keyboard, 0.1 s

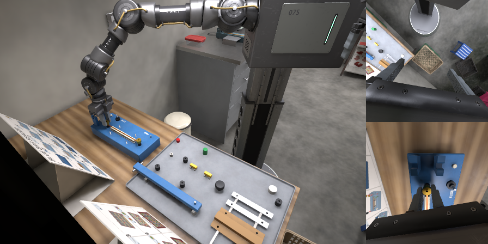R -382 626 775, 0 100 -1, 38 1 92, 21. L 535 249 601, 0 100 0, 100 0 -5, 110. Camera 714, -2 64 77, 100 2 0

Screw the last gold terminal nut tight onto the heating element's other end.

R> e12 x8
